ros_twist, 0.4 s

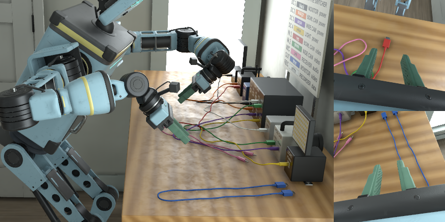R 483 -414 153, 69 14 -71, 19 -98 0, 30. L 410 94 106, -70 -8 -71, -11 99 0, 47. Base. Camera 617 -1709 679, -14 93 -33, 99 16 4

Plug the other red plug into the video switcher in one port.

right_twist: {linear: {x: 0.000, y: 0.000, z: 0.000}, angular: {x: 0.00, y: 0.00, z: 0.00}}
right_gripper: {position: 0.030}
left_twist: {linear: {x: -0.007, y: -0.020, z: -0.040}, angular: {x: 0.00, y: 0.01, z: -0.15}}
left_gripper: {position: 0.047}
cmd_vel: {linear: {x: 0.000, y: 0.000}, angular: {z: 0.000}}
